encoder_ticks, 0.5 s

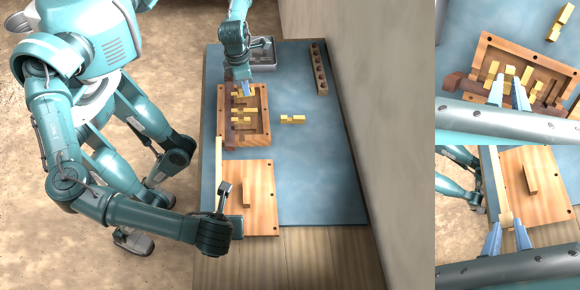R joints 77 51 -77 56 -64 98 -104, 511 -345 890, -21 55 -81, 94 34 -1, 23. L joints 77 30 -80 109 71 -100 104, 437 98 890, 15 8 -98, 47 -88 0, 15. Torso joints 341. Base. Camera 714 -782 1756, -25 58 -77, 94 34 -5
2920,2632,1178,2681,1323,3166,864,23,2930,2390,1143,3293,2858,909,3231,15,341,0,0,2048

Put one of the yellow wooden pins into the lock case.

2920,2632,1178,2681,1324,3166,864,7,2914,2384,1129,3327,2847,926,3182,7,341,0,0,2048
